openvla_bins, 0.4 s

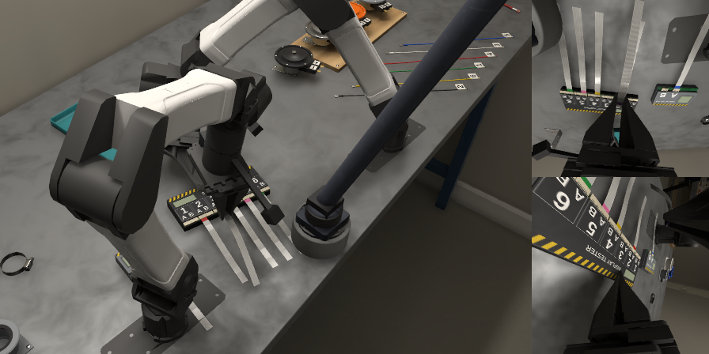R -119 14 1055, -11 98 -15, -1 -15 -99, 0. L -67 60 951, -18 57 80, -86 31 -41, 10. Camera 795, 4 -70 -71

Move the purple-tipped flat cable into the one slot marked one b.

128 128 128 128 128 128 1 102 133 130 143 122 128 23
